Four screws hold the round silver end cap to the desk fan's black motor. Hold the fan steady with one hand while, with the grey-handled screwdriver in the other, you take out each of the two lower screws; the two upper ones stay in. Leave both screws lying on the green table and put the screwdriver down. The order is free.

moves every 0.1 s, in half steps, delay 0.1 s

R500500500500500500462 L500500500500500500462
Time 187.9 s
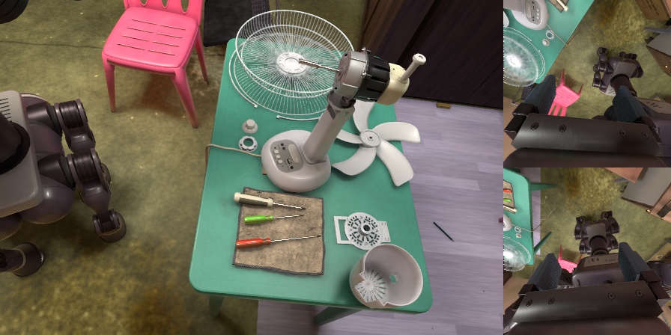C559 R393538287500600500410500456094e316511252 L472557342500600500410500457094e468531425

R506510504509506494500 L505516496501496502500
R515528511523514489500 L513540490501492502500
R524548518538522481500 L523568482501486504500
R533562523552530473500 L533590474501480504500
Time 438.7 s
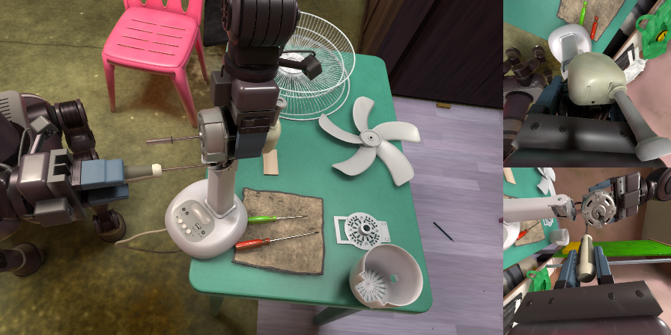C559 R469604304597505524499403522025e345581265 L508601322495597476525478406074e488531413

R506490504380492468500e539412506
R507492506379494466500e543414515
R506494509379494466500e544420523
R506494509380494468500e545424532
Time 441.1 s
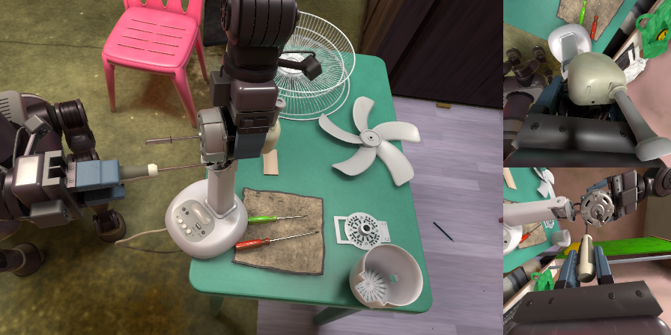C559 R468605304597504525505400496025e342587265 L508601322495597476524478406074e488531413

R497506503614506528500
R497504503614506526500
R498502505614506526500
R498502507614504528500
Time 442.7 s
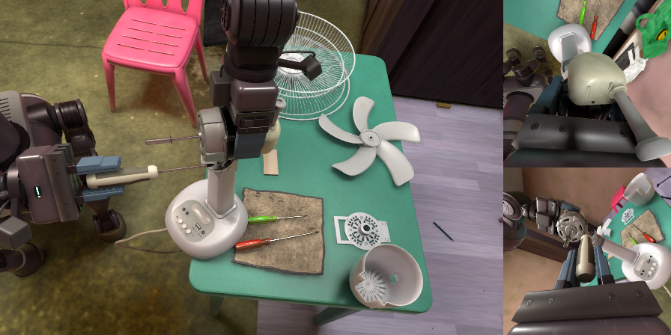C559 R467605306597504523512576436025e338602273 L508601322495597476524478406074e488531413

R510498504 L493496498
R509498505497500499500 L490496497498502507500
R508498503479498495500 L488496496
R508500503457498489500
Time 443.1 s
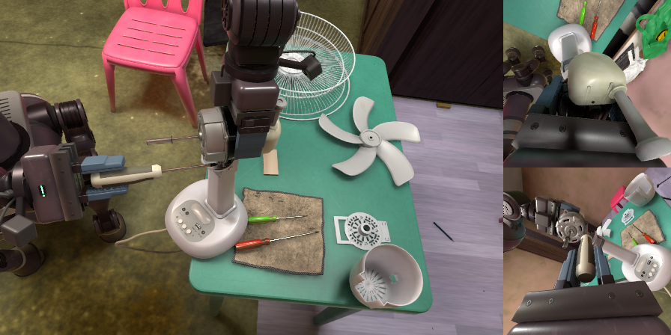C559 R469605306597505523512575435025e340602274 L508601322495597476525478406074e488531413

R507500502429496483500
R509500501409496476500
R508500499393494474500
R510498498383494471500
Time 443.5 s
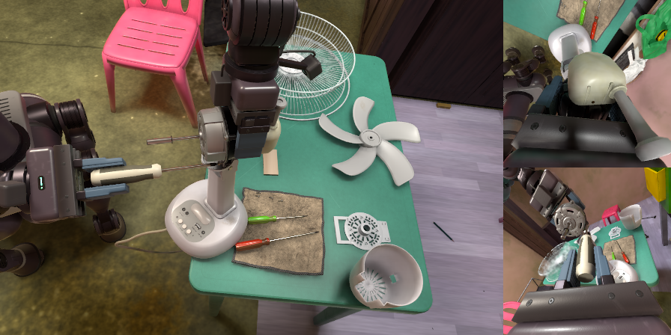C559 R469606306597504523521529407025e340601273 L508601322495597476525478406074e488531413

R509496496379494471500
R510496498379494471500
R508494499379494471500e513470490
R508492499379494471500e515464490
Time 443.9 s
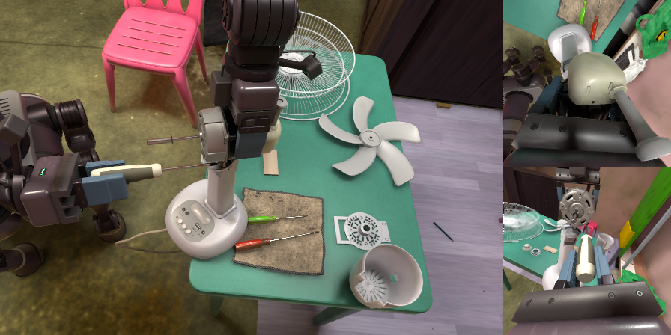C559 R469606305597504524522445419025e341597270 L508601322495597476525478406074e488531413

R508492499379494471500e517458489
R509490501380494468500e519452488
R508490503380494468500e525438486
R508488503378494469500e531418486
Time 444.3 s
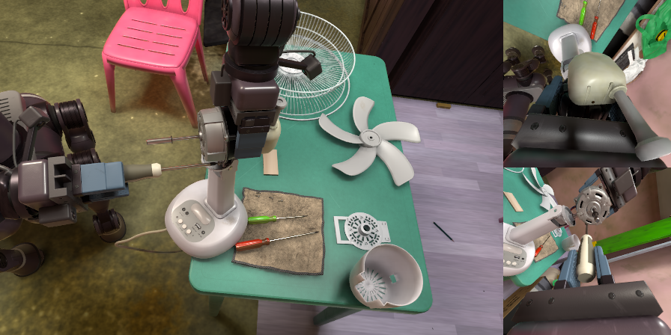C559 R469605304597504525507401490025e343588267 L508601322495597476525477406074e488531413

R506488504378494469500
R506490504380494468500
R506490504380494468500e542408509
R506492504380494468500e546410518
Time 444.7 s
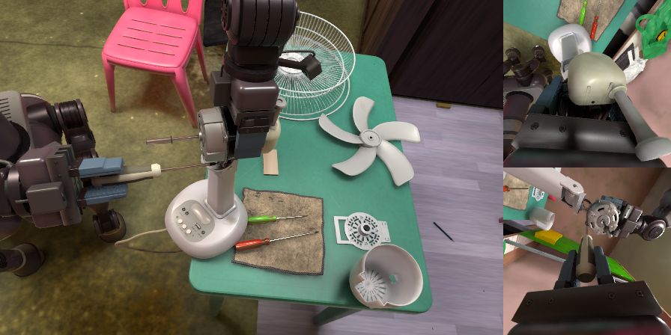C559 R469604305597505525486428569025e348570264 L508601322495597476525478406074e488531413

R507492506380494468500e545414527
R507494508380494468500e546426535
R507496508380494468500e547430542
R508498510382494469500e544438547
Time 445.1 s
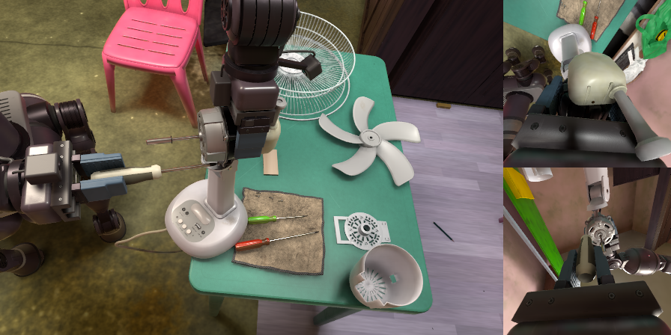C559 R469604306597506524475508597025e357552268 L508601322495597476525478406074e488531413

R508498510392494472500e541450548
R506498509411496477500e535460544
R499498503447496485500 L490496497500502504500
R492498497487498494500 L494496496
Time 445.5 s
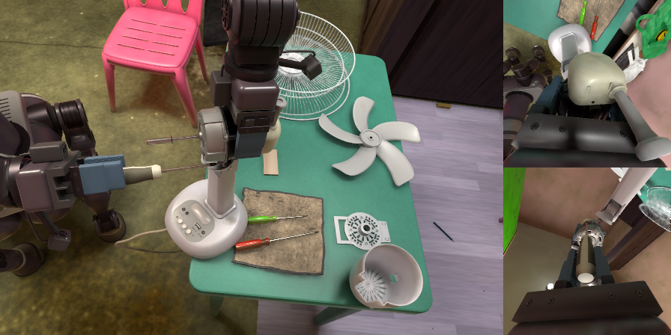C559 R468604307597506523480572567025e364540277 L508601322495597476525477406074e488531413

R493496492542500507500 L497496497500502504500
R494498491588504521500e466540458
R498496490612506527500e460552453
R499496492614506528500e460562458
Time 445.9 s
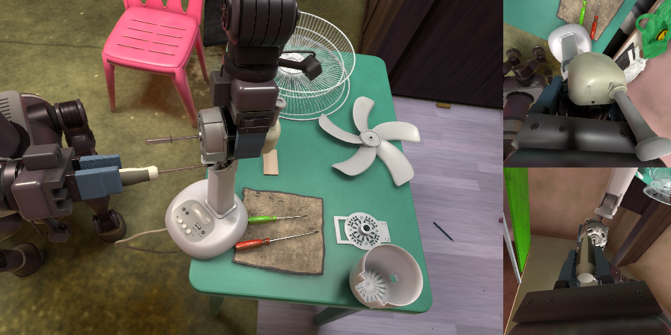C559 R467604306597505524476540589025e361544273 L508601322495597476524477406074e488531413

R499498492615504525500e457570463
R499498492615504525500e460574471
R498502494616506527500e461580477
R499502496614506528500
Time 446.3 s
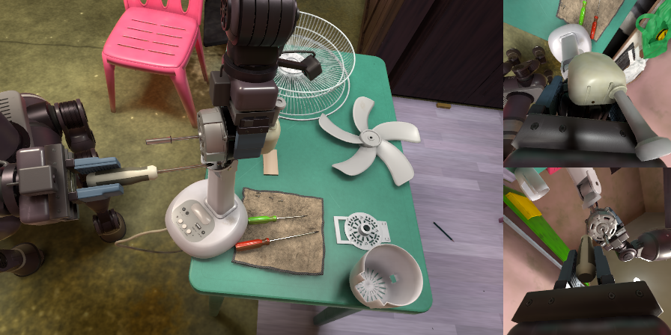C559 R468603304597505525480457588025e353557265 L508601322495597476524477406074e488531413

R500502500616506527500e465590492
R500504500616506527500
R500506500614506528500
R499506498614504526500e472586517
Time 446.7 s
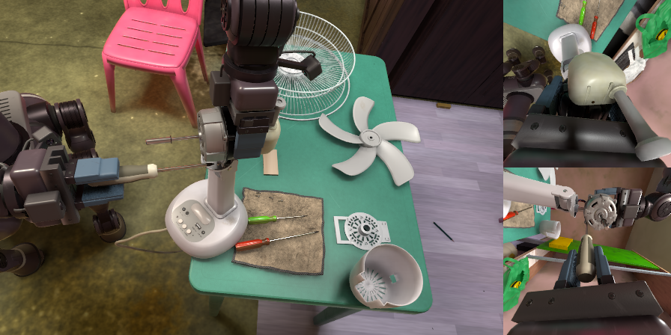C559 R468604304597505524498404527025e345576263 L508601322495597476524477406074e488531413

R500504500615506525500
R499506503616506527500
R498506505614506528500
R497504503614504526500
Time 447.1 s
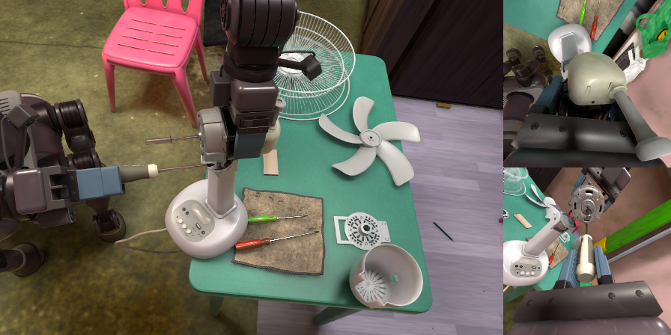C559 R468605304597504524517417447025e341591267 L508601322495597476524477406074e488531413

R497502503614506526500
R498502505614506526500
R498500507614506528500
R498500507614504528500
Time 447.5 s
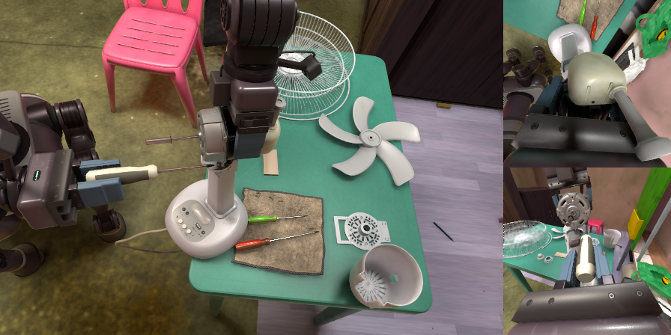C559 R468606305597504523524487404025e339598270 L508601322495597476524477406074e488531413

R498498505614504526500
R498496505609506525500
R497496503584504521500
R498496501555502513500
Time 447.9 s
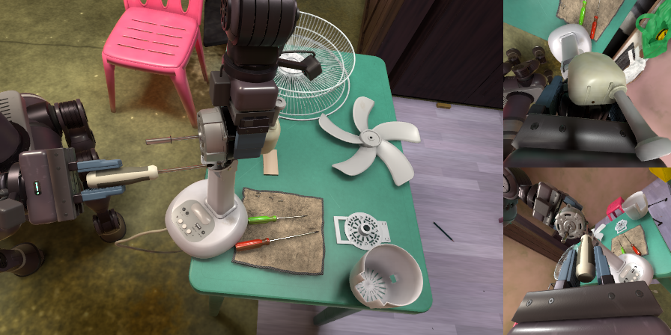C559 R467606306597505523515564424025e339602272 L508601322495597476524477406074e488531413

R498498501526500505500
hold
R500500500500500500500
R500500500
hold
R503498503
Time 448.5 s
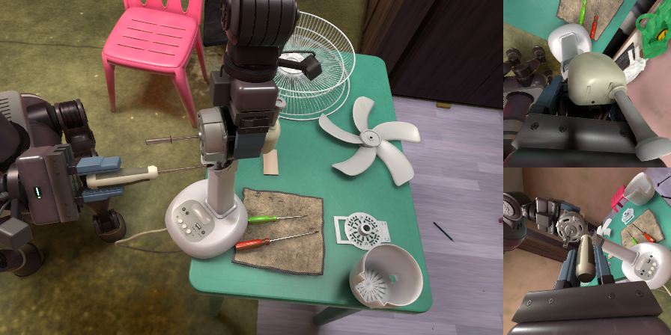C559 R467605306597505524512576436025e338602273 L508601322495597476524477406074e488531413

R508498503 L495496498
R510498504 L493496498
R509498505497500499500 L490496497498502507500
R508498503479500495500
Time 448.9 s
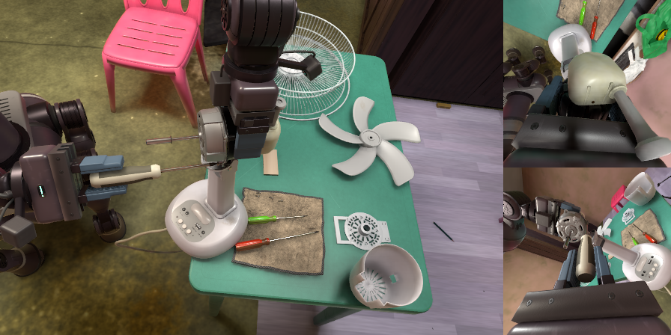C559 R468605306597505524512576436025e339602273 L508601322495597476525478406074e488531413

R508500503457498489500 L488496496
R509500501428496481500
R508500499409494476500
R508498499393494474500
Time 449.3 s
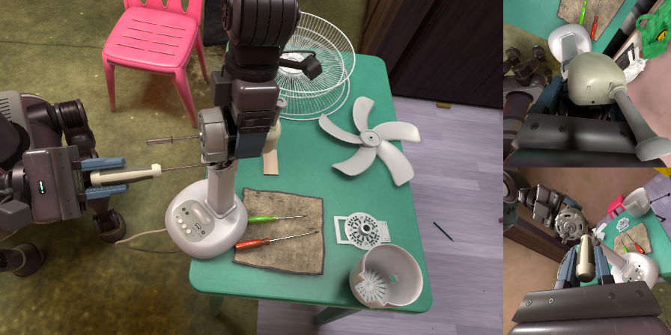C559 R469606306597504523517554418025e340601273 L508601322495597476525478406074e488531413

R510498498383494471500e512476493
R508496499380494470500e513478495
R510494498380494470500e512476493
R508494499380494468500e513476495
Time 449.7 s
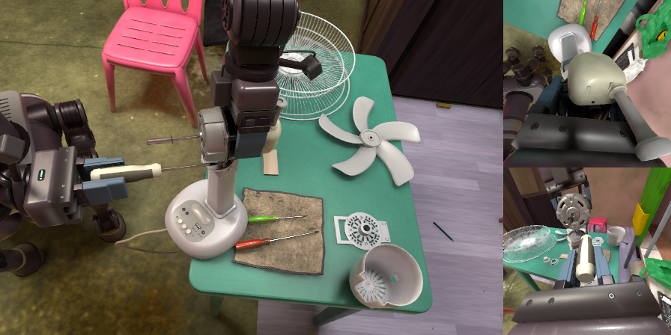C559 R469606305597505524524475406025e341597270 L508601322495597476525478406074e488531413

R508492499378494469500e515474494
R509490501378494469500e516464491
R510488503380494468500
R508488503380494468500
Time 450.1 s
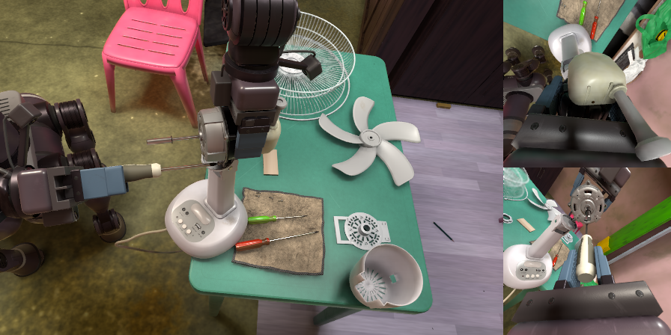C559 R469605304597505524515410460025e342589267 L508601322495597476525477406074e488531413

R507486506380494468500
R507488506380492468500e536410494
R506488504380492468500e539406502
R506490504380492468500e541410512
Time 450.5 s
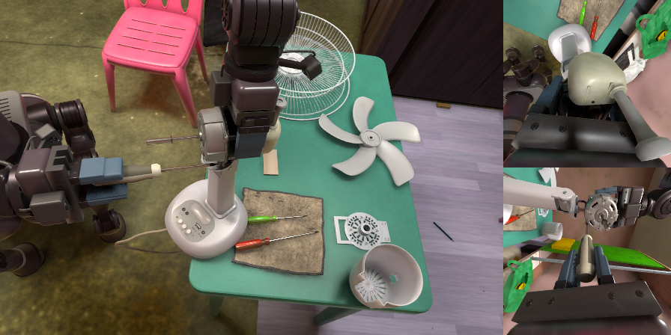C559 R469604304597505524494410543025e347573264 L508601322495597476525477406074e488531413

R507492506380494468500e542418520
R506494509380494468500e545424527
R506494509380494468500e544426536
R507496508380492468500e546432544
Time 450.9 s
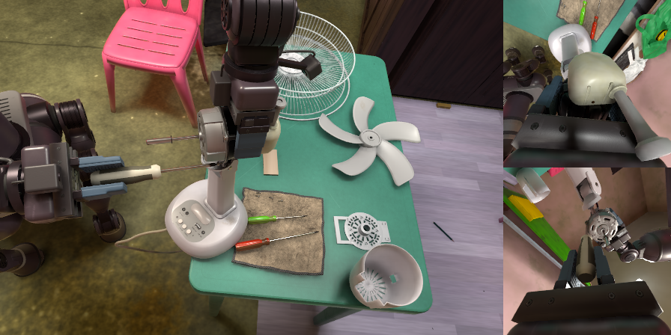C559 R469604305597506524478476594025e355555267 L508601322495597475525477406074e488531413

R508496510380492470500e545438549
R508498510393494474500e543450548
R506500509413494476500e535462544
R499500503447496485500e519478525 L490496496500502504500
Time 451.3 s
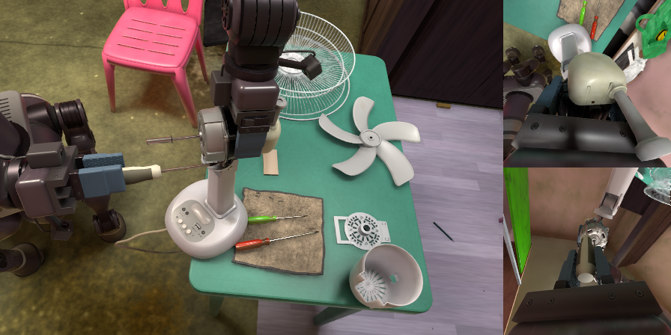C559 R468604306597506524477556579025e363542275 L508601322495597475525477406074e488531413

R493498498486498497500 L494496496
R491496495542500509500 L495496498500502504500
R496496489587504519500e465540456
R498498490611506525500e460554453 L495496498500500504500
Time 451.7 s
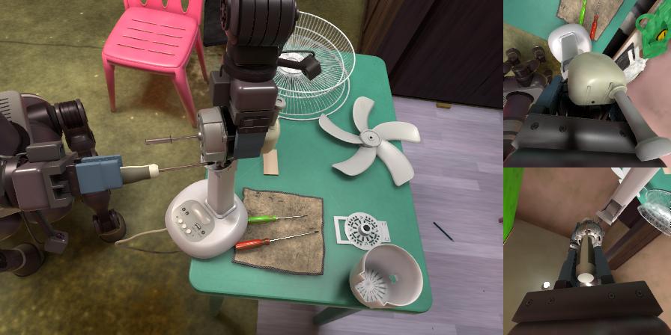C559 R467604306597505524478565573025e364540276 L508601322495597476524477406074e488531413

R499496492616504527500e460560458
R499498492616504527500e458568461 L497496499
R499500492616506527500e459574467
R499500496616506527500e460578475
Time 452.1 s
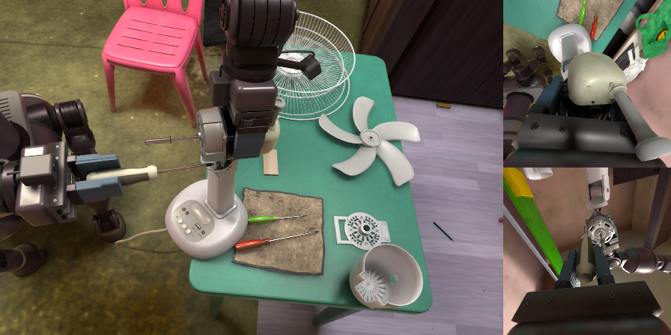C559 R468603305597505525476488596025e355552267 L508601322495597476524477406074e488531413

R499500498614506528500
R500502500614504528500e462588491
R499504498616504527500
R499506498616506527500
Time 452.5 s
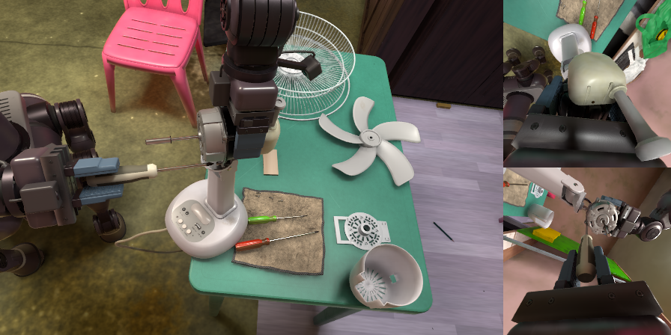C559 R468604304597505525490417555025e348570263 L508601322495597476524477406074e488531413

R497508499614506528500
R499506503614506528500
R499506503614506526500
R499504503614506526500
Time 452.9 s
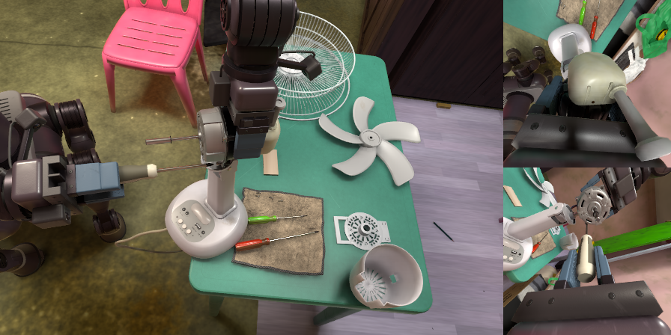C559 R468605304597505525511404475025e341588266 L508601322495597476524478406074e488531413

R497504503614506528500
R498502505614506528500
R498502507614506526500
R498502507614506526500
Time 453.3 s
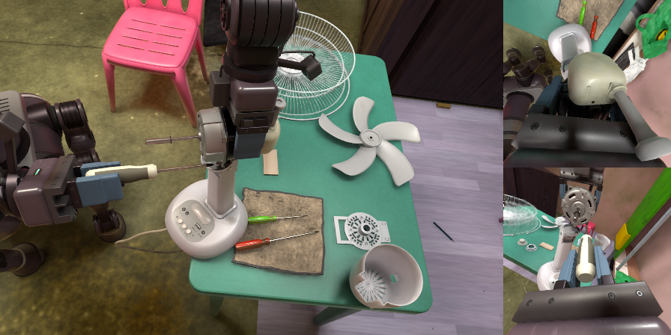C559 R468606304597504524523457413025e340596269 L508601322495597476524478406074e488531413

R498498505614504528500e497512508
R498498505614504528500
R497496503609506525500
R497498503584504521500
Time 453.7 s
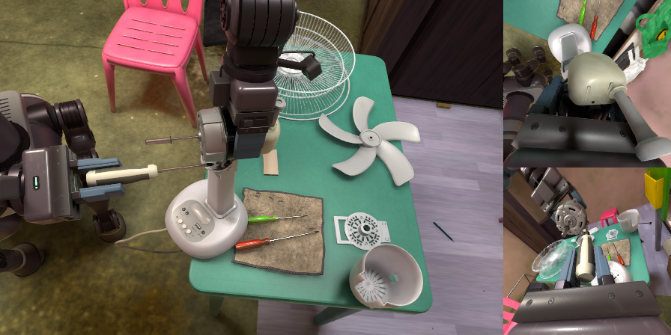C559 R467606305597504524520539410025e339600272 L508601322495597476524478406074e488531413

R498496501555502513500
R500496500526502505500
hold
R498500501500500500500
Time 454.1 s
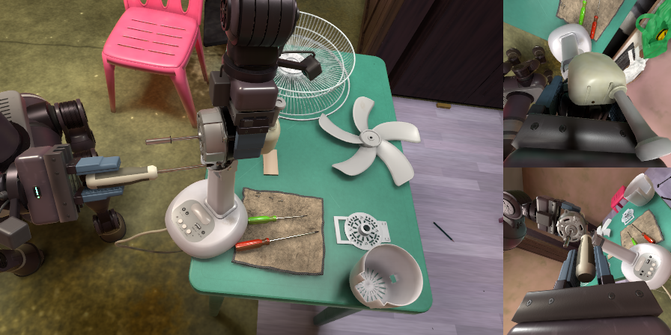C559 R467605306597504523512576436025e338602273 L508601322495597476524478406074e488531413

R498500501
hold
R505498502
R510498503 L496496500
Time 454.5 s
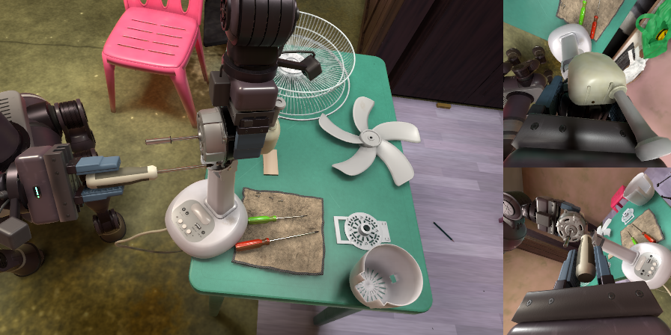C559 R467605306597505523512576436025e338602273 L508601322495597476524478406074e488531413

R510498504 L493496498
R509498505497500499500 L490496497498502507500
R509500505479500495500
R508500503457498489500 L488496496
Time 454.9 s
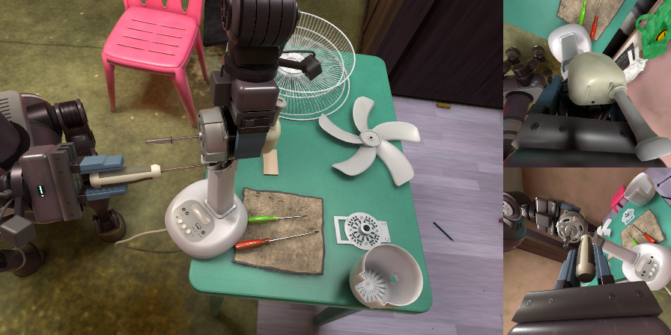C559 R468605306597505523512576436025e339602274 L508601322495597476525478406074e488531413

R509500501429496483500
R508500499408494479500
R510500498393494474500e514476492
R510500498383494471500
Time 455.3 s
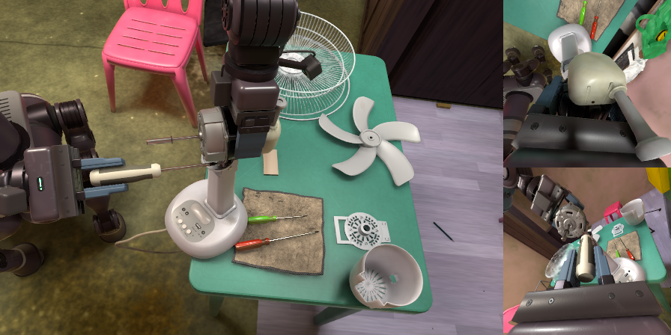C559 R468606306597505523520538410025e340600272 L508601322495597476525478406074e488531413

R510496498379494471500 L488496496500504504500
R509494496379494471500
R510494498380494470500
R508492499380494468500
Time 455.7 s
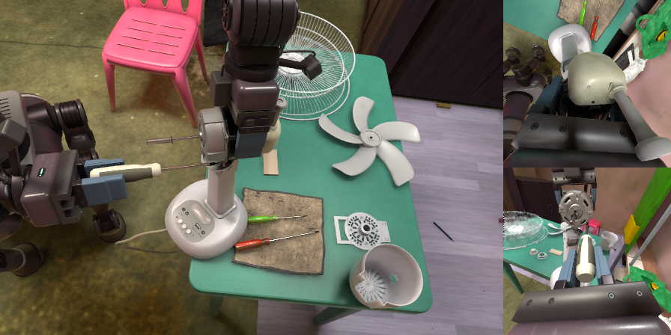C559 R469606305597505524524455414025e341595269 L508601322495597476525478406074e488531413

R509490501380496468500e518460491
R510488503378494469500
R508488503378494469500
R509488505380494468500
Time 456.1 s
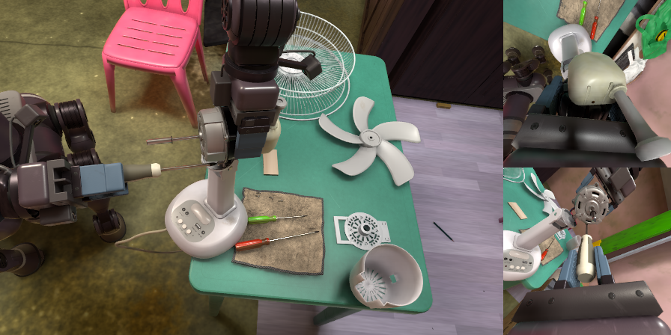C559 R469605304597505524510403480025e343586266 L508601322495597476525478406074e488531413

R506488504380494468500e537410496
R506488504380494468500e542404503
R506490504380492468500e544408513
R506492504380492468500e546420523
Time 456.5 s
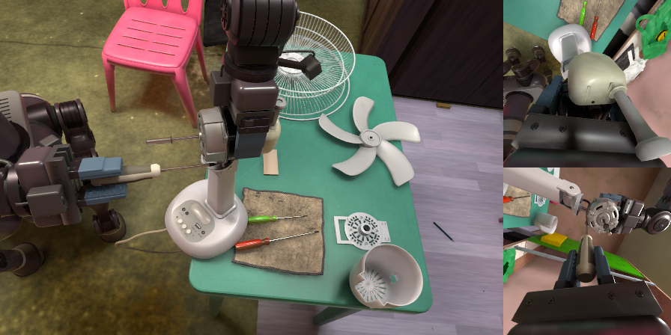C559 R469604304597506524490421561025e349567264 L508601322495597476525478406074e488531413

R507492506380494468500e545424532
R507494508380494468500e545428538
R508496510380494468500e548434545
R508498510380494470500e546440551
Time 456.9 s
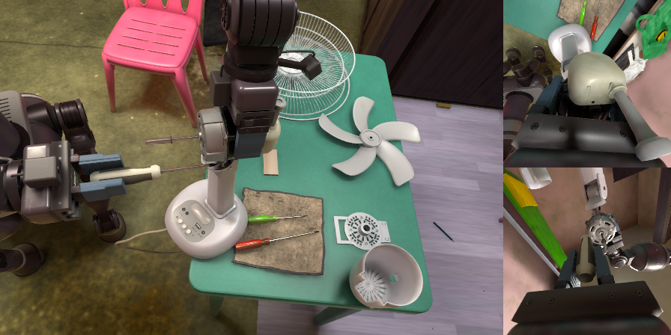C559 R468604305597506524476497597025e358550269 L508601322495597476525478406074e488531413

R508498510392494472500e541452550
R507498508411494477500e530470538
R499500503447496487500e508494510 L490496497
R492498497487498494500 L494496496500502504500
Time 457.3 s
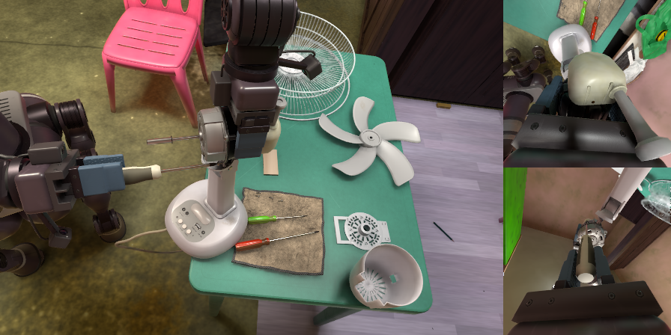C559 R468604307597506523479568570025e365540277 L508601322495597476525477406074e488531413

R491498493542500509500
R494496491588504521500
R498496490612506527500
R499496492615506525500e457570457 L495496498500500504500
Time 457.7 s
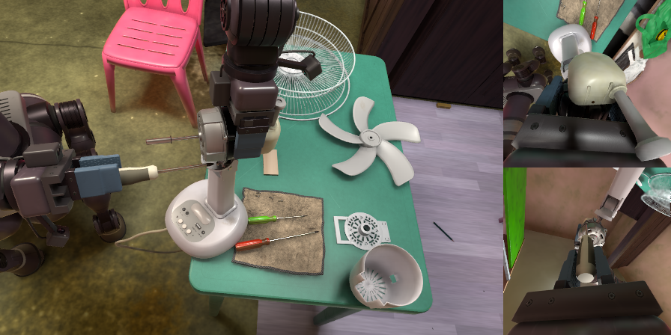C559 R467604306597506524476549584025e360544272 L508601322496597476524477406074e488531413

R499498492614506526500e459572467
R500500494614504528500e459576473
R500500494616504527500
R497502499616506527500e463588489
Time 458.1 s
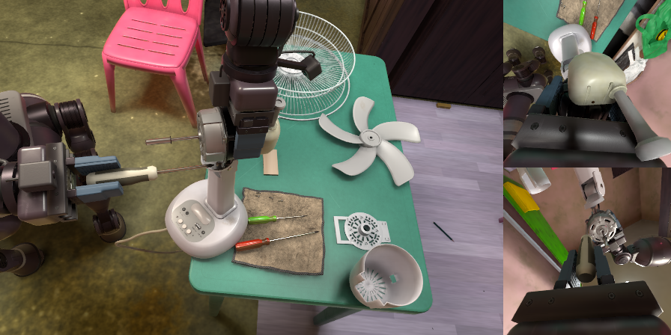C559 R468603304597505524479467592025e352559264 L508601322496597476524478406074e488531413

R499502498616506527500
R500502500614506528500
R500506500614506528500e474586515
R500506500614506526500
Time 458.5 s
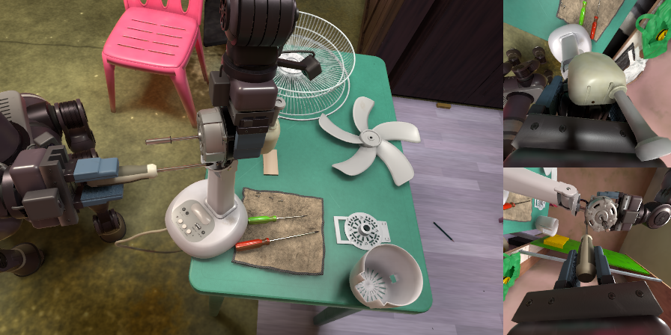C559 R468604304597505525495407537025e344579264 L508601322496597476524478406074e488531413

R498508501615506525500
R498506501616506527500
R499504503614506528500
R498504505612506527500
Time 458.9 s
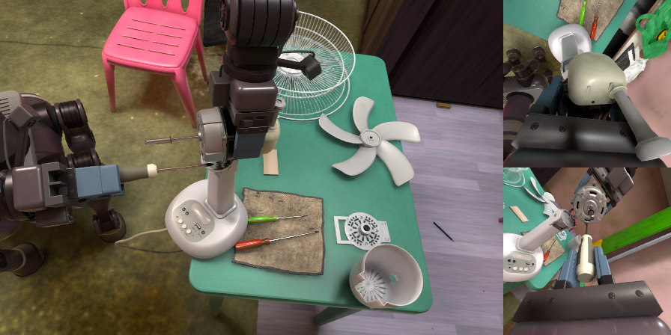C559 R468605304597504524515412455025e340593268 L508601322496597476524478406074e488531413

R498502505614506526500
R498502505614506526500
R498500505614504528500
R497500508614504528500
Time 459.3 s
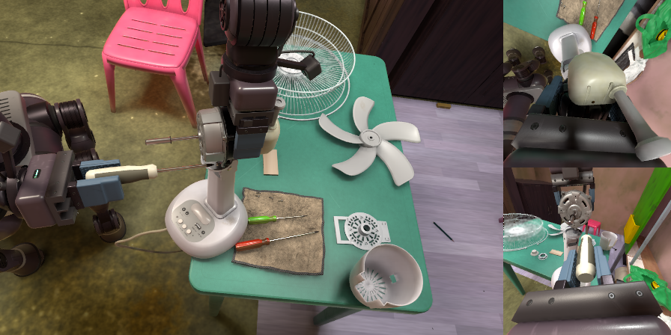C559 R468606305597504523524476406025e339599271 L508601322496597476524478406074e488531413

R498496505614506526500
R498498505609506525500e498514507
R499496503584504521500
R498496501555502513500
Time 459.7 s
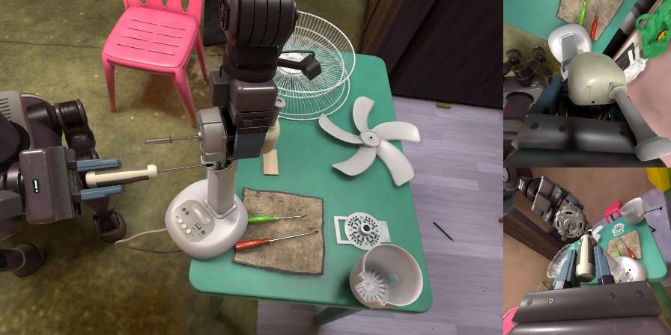C559 R467606306597504523517557419025e338602273 L508601322496597476524478406074e488531413

R498498501526502507500
R498500501509500501500
hold
hold
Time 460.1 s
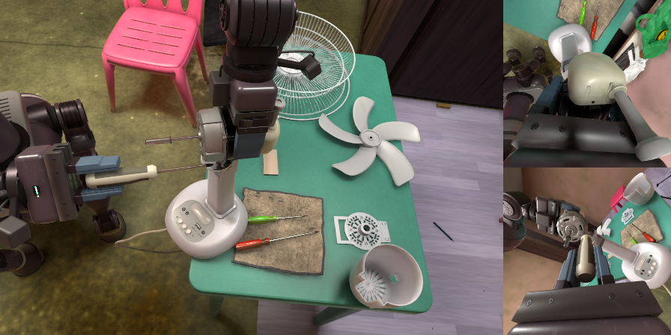C559 R467605306597505523512576436025e338602273 L508601322496597476524478406074e488531413

R505498502
R508498503
R510498504 L493496498
R509498505497500499500 L490496497498502507500
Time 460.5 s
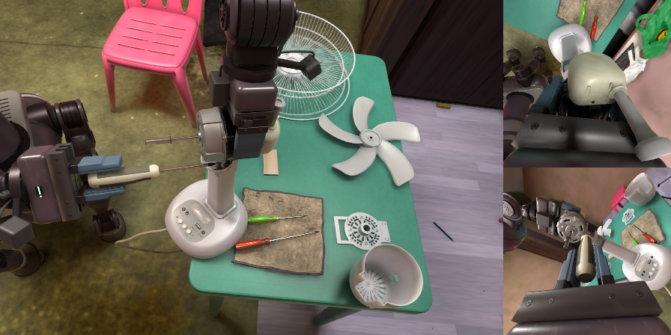C559 R468605306597504524512576436025e339602273 L508601322496597476524478406074e488531413

R509500505479500495500
R508500503455498490500
R509500501429496483500
R508500499409494478500
